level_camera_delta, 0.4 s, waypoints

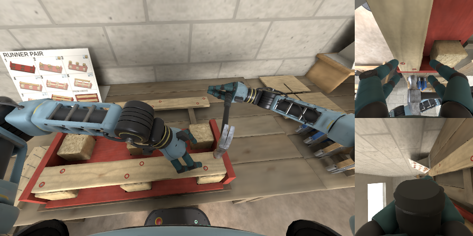R 158 352 459, -95 -1 32, -3 100 -4, 0, tips 19 21 128, 19 30 141, -19 10 140, -19 -10 139. L 43 386 170, 57 82 5, -9 0 100, 60, tips 19 38 131, 19 -38 131, -19 -38 131, -19 38 131. Base. Head 0 50. Camera 512, 0 77 63, 100 0 0

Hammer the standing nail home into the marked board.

R503367485462497515500t500533465i500443480m500491498r500500500 L500500500500500500501t500500500i500499500m500500500r500500500 B500500500 E500500
